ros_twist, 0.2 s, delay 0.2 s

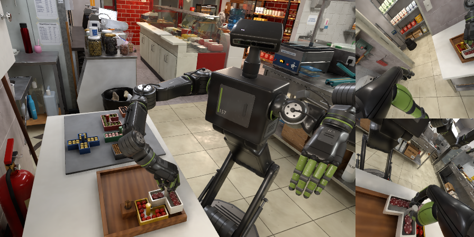R 472 7 87, -3 4 -100, -74 68 5, 5, tips 15 36 124, 24 55 125, 6 57 125, -10 43 56, -22 42 51. L 344 363 304, 0 0 -100, -100 0 0, 96, tips 15 12 123, 21 -106 124, 4 -106 125, -13 -107 122, -28 -104 102. Base. Camera 909 440 684, -65 -60 -46, -70 71 7

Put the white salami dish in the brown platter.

right_twist: {linear: {x: 0.007, y: 0.001, z: -0.022}, angular: {x: 0.00, y: 0.01, z: -0.03}}
right_gripper: {position: 0.000}
right_thumb: {thumb_x: 0.000, thumb_y: 0.000, thumb_z: 0.000}
right_index: {index_x: 0.000, index_y: 0.000, index_z: 0.000}
right_middle: {middle_x: 0.000, middle_y: 0.000, middle_z: 0.000}
right_ring: {ring_x: 0.000, ring_y: 0.000, ring_z: 0.000}
right_little: {little_x: 0.000, little_y: 0.000, little_z: 0.000}
left_twist: {linear: {x: 0.000, y: 0.000, z: 0.000}, angular: {x: 0.00, y: 0.00, z: 0.00}}
left_gripper: {position: 0.096}
left_thumb: {thumb_x: 0.000, thumb_y: 0.000, thumb_z: 0.000}
left_index: {index_x: 0.000, index_y: 0.000, index_z: 0.000}
left_middle: {middle_x: 0.000, middle_y: 0.000, middle_z: 0.000}
left_ring: {ring_x: 0.000, ring_y: 0.000, ring_z: 0.000}
left_little: {little_x: 0.000, little_y: 0.000, little_z: 0.000}
cmd_vel: {linear: {x: 0.000, y: 0.000}, angular: {z: 0.00}}
